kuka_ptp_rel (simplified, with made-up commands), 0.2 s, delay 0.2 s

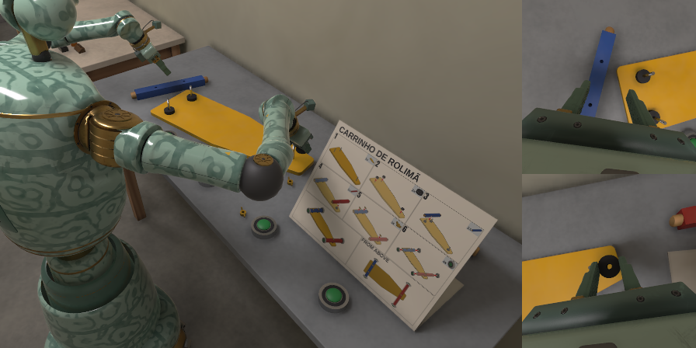R joints 85 73 -82 108 -143 71 31, 573 -404 893, 55 -7 -83, -13 -99 0, 34. L joints 85 52 -73 99 -133 79 0, 618 248 917, 46 -20 -87, -41 -91 0, 63. Torso joints 252. Base. Camera -263 -899 1648, 59 46 -67, 62 -79 1

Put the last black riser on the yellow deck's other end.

R: PTP_REL {A1 0.13, A2 0.33, A3 0.23, A4 0.85, A5 1.31, A6 -0.33, A7 -2.11}
R: GRIP(24.1)
L: PTP_REL {A1 -0.55, A2 0.93, A3 0.38, A4 -0.09, A5 1.00, A6 -0.93, A7 -1.16}
